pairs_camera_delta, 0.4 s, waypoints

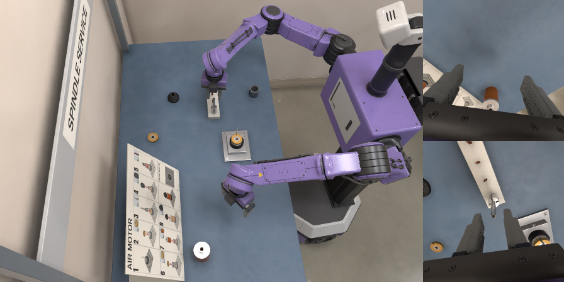R 11 -185 1473, 0 47 88, 99 11 -6, 34. L 82 201 1208, -1 47 88, 67 66 -35, 94. Base. Camera 1354, 0 -47 -88

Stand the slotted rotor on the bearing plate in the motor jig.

R: position x=+0 y=+20 z=+35 rotation rx=+0.1 ry=+0.0 rz=+0.0 | L: position x=+0 y=+0 z=+0 | base forward=+0 left=+0 turn_left=+0.0
